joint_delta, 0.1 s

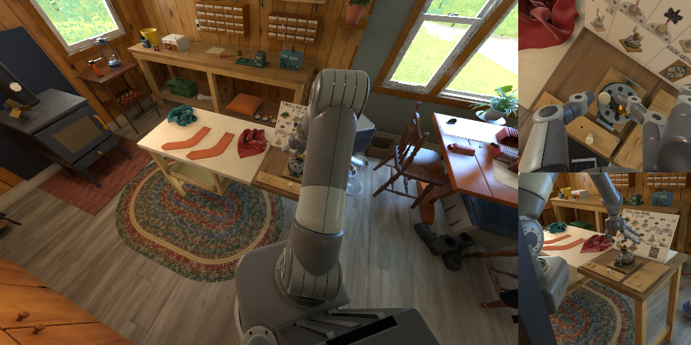R joints 24 40 -2 102 22 21 42, 667 -244 150, 39 -4 -92, -11 -99 0, 34, tips 0 -29 175, 30 124 158, 0 27 178, -30 124 158. Torso joints 864. Base. Camera 12 137 894, 59 -16 -79, -26 -97 0

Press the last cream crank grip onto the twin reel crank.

R495480495513497507502501t500500500i500501500m500500500r500501499 B500500500
